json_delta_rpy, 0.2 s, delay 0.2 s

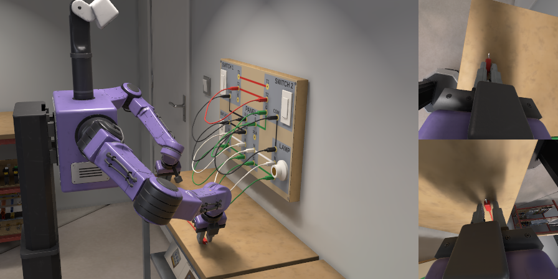R 390 -185 841, 1 49 -87, -100 -3 -3, 22. L 381 317 854, -2 58 -82, 100 3 0, 12. Camera -63 -1507 1563, 32 91 -27, 94 -33 2

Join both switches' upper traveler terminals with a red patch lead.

{"right": {"position": {"x": -0.3, "y": 1.7, "z": -1.5}, "rotation": {"roll": -10.3, "pitch": -2.6, "yaw": -1.0}}, "left": {"grip": 0.00}}
